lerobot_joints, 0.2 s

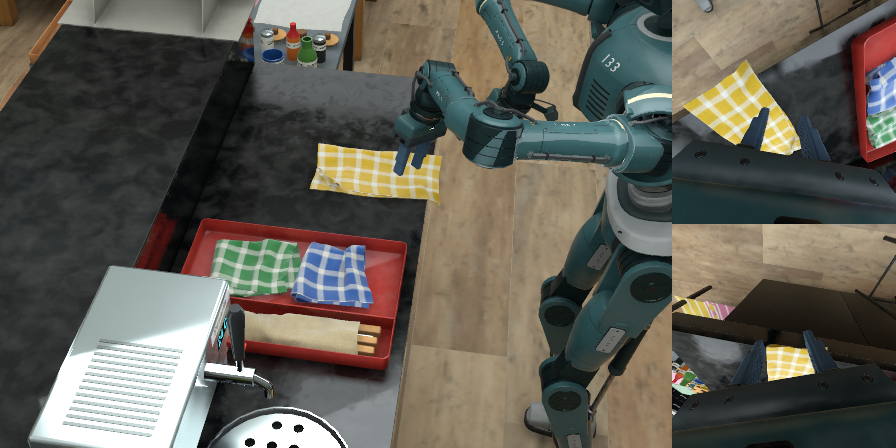R joints 97 12 -103 126 76 -90 96, 319 -25 81, 30 -12 -95, -30 93 -21, 54. L joints 104 25 -109 102 87 -76 36, 474 88 102, 20 8 -98, 63 75 19, 41. Torso joints 490. Base. Camera 407 1663 1359, 10 -74 -67, -99 -14 1
{"right_j1.pos": 97.0, "right_j2.pos": 12.1, "right_j3.pos": -103.1, "right_j4.pos": 126.3, "right_j5.pos": 75.7, "right_j6.pos": -90.3, "right_j7.pos": 95.8, "right_grip.pos": 49, "left_j1.pos": 104.2, "left_j2.pos": 25.4, "left_j3.pos": -109.1, "left_j4.pos": 102.3, "left_j5.pos": 87.4, "left_j6.pos": -76.4, "left_j7.pos": 35.8, "left_grip.pos": 37, "t1.pos": 489.5, "forward.pos": 0.0, "left.pos": 0.0, "turn_left.pos": 0.0}

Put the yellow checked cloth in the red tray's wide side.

{"right_j1.pos": 98.7, "right_j2.pos": 12.0, "right_j3.pos": -106.1, "right_j4.pos": 128.1, "right_j5.pos": 71.4, "right_j6.pos": -91.4, "right_j7.pos": 92.4, "right_grip.pos": 49, "left_j1.pos": 105.4, "left_j2.pos": 26.3, "left_j3.pos": -110.5, "left_j4.pos": 108.5, "left_j5.pos": 81.0, "left_j6.pos": -75.0, "left_j7.pos": 38.1, "left_grip.pos": 40, "t1.pos": 489.6, "forward.pos": 0.0, "left.pos": 0.0, "turn_left.pos": 0.0}
